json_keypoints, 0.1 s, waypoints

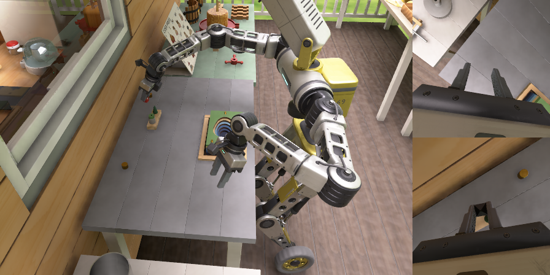R 654 -223 108, 37 -21 -90, -47 -88 1, 23. L 396 332 169, 36 11 -93, 30 -95 0, 45. Base. Camera 480 1007 956, -5 -74 -67, -100 9 -2
{"right": {"points": [609.5, -198.0, 216.7, 664.3, -204.4, 108.1, 644.0, -241.9, 108.4]}, "left": {"points": [353.3, 318.3, 280.4, 406.2, 300.6, 169.3, 386.7, 362.5, 169.1]}, "base": [0.0, 0.0, 0.000]}

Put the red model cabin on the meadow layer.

{"right": {"points": [530.1, -149.9, 237.5, 578.5, -141.0, 126.8, 575.9, -174.1, 128.0]}, "left": {"points": [353.0, 318.4, 280.8, 406.0, 300.8, 169.7, 386.6, 362.7, 169.6]}}
